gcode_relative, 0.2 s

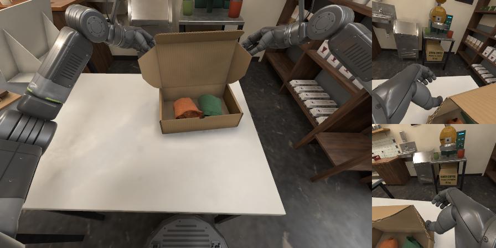R 676 -212 182, 10 70 -70, 99 -12 2, 48, tips 15 16 124, 21 79 125, 4 79 125, -12 79 122, -28 81 109. L 677 105 180, 10 -70 -71, -99 -12 -2, 48, tips 15 -17 124, 21 -79 125, 4 -80 125, -13 -79 122, -27 -80 109. Base. Head 0 43. Camera 148 -1 423, 62 0 -78, 0 -100 0

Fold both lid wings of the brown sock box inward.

T1 G91 G1 X-0.6 Y14.3 Z0.1 A0.0 B0.0 C3.3 S23.1
T1 M100 (thumb) 1.3 14.5 -3.9
T1 M100 (index) 0.0 -9.2 -1.0
T1 M100 (middle) 0.0 -5.8 -1.0
T1 M100 (ring) 0.0 -3.4 0.0
T1 M100 (little) 0.0 -3.6 0.0
T2 G91 G1 X-0.2 Y-14.6 Z-0.6 A0.1 B0.1 C-3.2 S24.0
T2 M100 (thumb) 0.8 -15.1 -3.1
T2 M100 (index) 0.0 8.1 -1.0
T2 M100 (middle) 0.0 4.8 -0.2
T2 M100 (ring) 0.0 3.4 0.0
T2 M100 (little) 0.0 2.5 0.0
